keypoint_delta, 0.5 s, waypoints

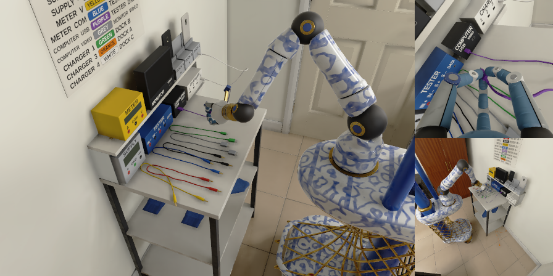R -26 835 1073, -46 54 71, 65 74 -14, 7, tips 0 -10 145, 13 4 146, -10 4 146. Base. Camera 1749, -3 67 74, 100 4 0

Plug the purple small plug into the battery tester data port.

R423546556437495429421490429t500508495i484495491m516494491 B500500500
